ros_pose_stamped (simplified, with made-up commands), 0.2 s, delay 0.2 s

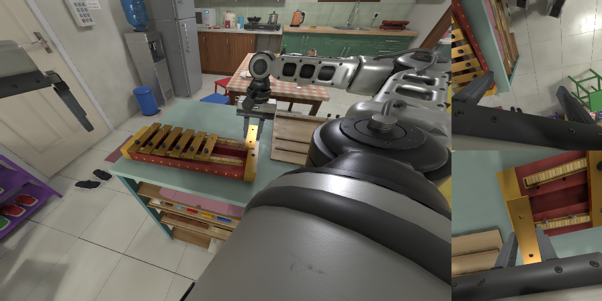R 280 -433 106, -6 12 -99, 90 43 0, 32. L 428 -21 274, 0 0 -100, 0 100 0, 110. Base. Head -51 44. Camera 92 -63 430, 45 -55 -70, -77 -63 0
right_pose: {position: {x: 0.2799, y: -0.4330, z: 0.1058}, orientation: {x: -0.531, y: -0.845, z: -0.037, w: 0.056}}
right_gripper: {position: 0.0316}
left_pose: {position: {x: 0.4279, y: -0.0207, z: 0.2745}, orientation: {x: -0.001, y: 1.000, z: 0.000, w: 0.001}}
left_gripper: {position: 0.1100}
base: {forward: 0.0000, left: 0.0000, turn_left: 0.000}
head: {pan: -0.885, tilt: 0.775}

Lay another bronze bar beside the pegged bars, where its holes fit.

right_pose: {position: {x: 0.3349, y: -0.3633, z: 0.1116}, orientation: {x: -0.525, y: -0.849, z: -0.037, w: 0.056}}
right_gripper: {position: 0.0164}
left_pose: {position: {x: 0.4279, y: -0.0205, z: 0.2746}, orientation: {x: -0.001, y: 1.000, z: 0.000, w: 0.000}}
base: {forward: 0.0000, left: 0.0000, turn_left: 0.001}
